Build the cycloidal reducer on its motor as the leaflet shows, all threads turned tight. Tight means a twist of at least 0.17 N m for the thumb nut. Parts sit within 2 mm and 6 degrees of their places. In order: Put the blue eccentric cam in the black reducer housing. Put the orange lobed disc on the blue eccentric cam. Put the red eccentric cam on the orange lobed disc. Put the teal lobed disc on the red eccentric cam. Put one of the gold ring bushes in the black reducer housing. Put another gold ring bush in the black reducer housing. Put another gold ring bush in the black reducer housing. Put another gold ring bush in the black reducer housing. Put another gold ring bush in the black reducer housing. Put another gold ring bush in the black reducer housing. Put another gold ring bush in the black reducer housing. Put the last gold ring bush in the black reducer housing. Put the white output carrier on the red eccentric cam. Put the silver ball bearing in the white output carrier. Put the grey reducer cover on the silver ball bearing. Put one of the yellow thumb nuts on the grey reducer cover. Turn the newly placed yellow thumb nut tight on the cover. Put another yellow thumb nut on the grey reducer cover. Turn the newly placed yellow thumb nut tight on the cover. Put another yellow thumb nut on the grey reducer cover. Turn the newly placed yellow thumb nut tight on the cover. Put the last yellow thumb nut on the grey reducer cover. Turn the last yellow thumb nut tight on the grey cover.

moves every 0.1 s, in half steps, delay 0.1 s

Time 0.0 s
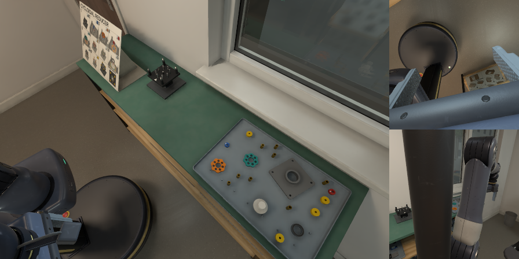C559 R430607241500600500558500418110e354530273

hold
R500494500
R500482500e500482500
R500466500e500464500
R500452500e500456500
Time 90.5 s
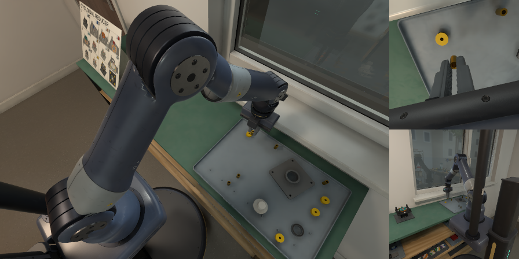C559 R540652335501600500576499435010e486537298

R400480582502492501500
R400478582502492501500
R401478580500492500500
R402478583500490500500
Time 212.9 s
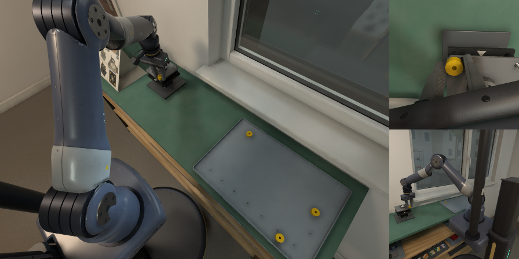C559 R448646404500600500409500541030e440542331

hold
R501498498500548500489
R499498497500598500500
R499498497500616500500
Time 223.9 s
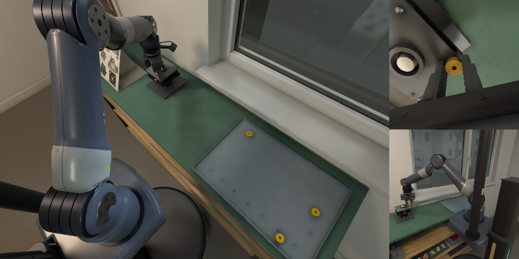C559 R448646404500600500536500407024e440542331

hold
R499498497500500500490
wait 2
R501498496500548500500
R501498496500596500500
R501498496500616500500
R501498496500610500500
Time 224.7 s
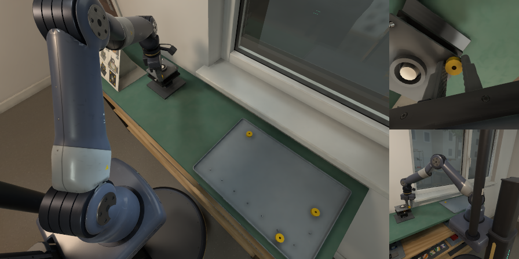C559 R448646404500600500502500400023e440542331

R501498496500568500500
R499498497500526500500
R499498497
hold
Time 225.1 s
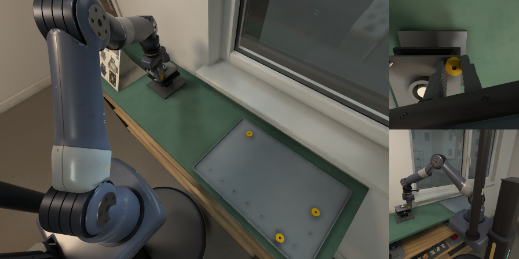C559 R448646404500600500453500412023e440542331

R499498497500512500500
R499498497500552500500
R501498496500594500500
R501498496500614500490
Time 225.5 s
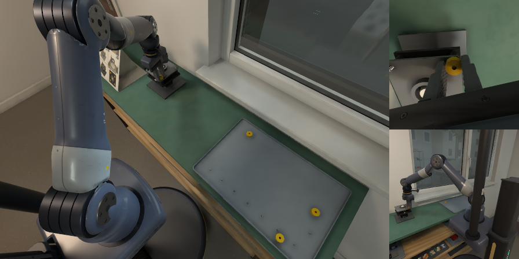C559 R448646404500600500440500420024e440542331

R499498497501612498490
R499498497501570498490
hold
hold
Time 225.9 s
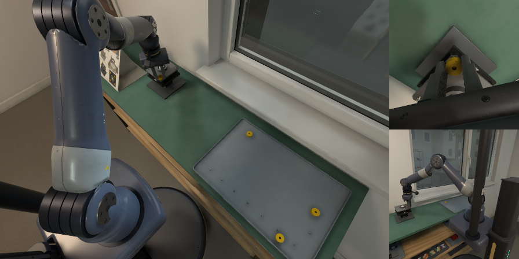C559 R448646404501600500402500478023e440542331

R499498497502504501500
hold
hold
R499498497500502500510
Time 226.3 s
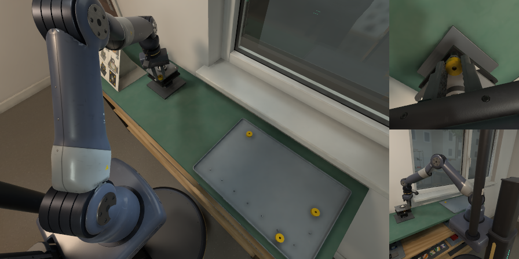C559 R448646403500600500402500480023e440542331

R499498497500502500507
hold
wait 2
R501498498
R501494498
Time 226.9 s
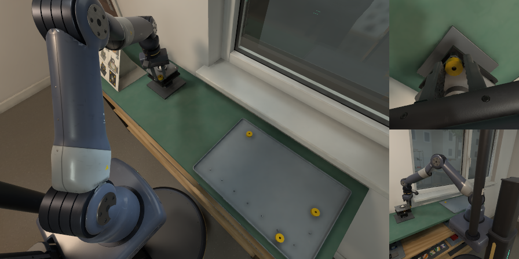C559 R448646403500600500402500481030e440542331

R502480497
R507462490500500500505
R531456466500496500500
R558462438500488500500
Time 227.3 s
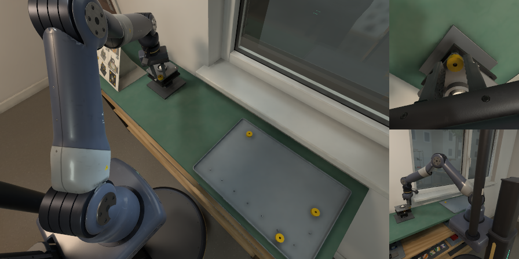C559 R449642403500600500402500481032e440540329

R578480418500476500500
R588498408500464500500
R590510404500458500500
R590512404498456499500
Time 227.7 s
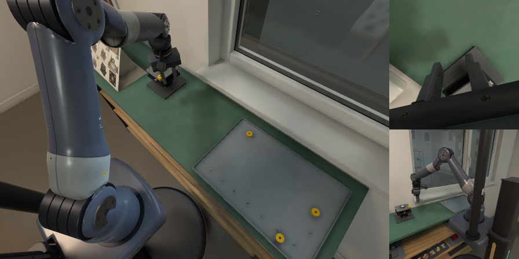C559 R465637387500600501407500464035e447530319

R592512405498456499500
R592512405500456500500
R590514404500456500500
R591512403498456499500
